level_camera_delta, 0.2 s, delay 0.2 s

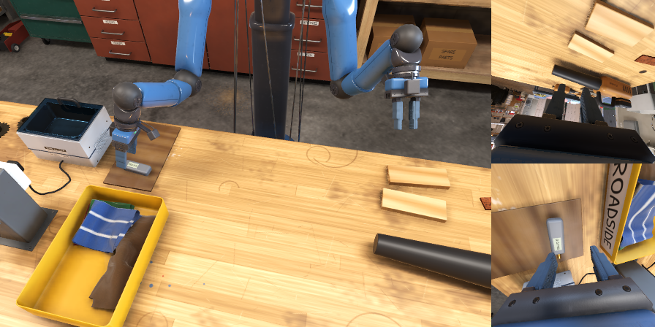R -404 818 693, -27 95 -16, -15 -20 -97, 63. L 401 685 665, 1 71 -71, 100 0 2, 30. Camera 1799, -3 78 62, 100 4 0

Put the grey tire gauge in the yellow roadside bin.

R506531519506521499500 L500500500
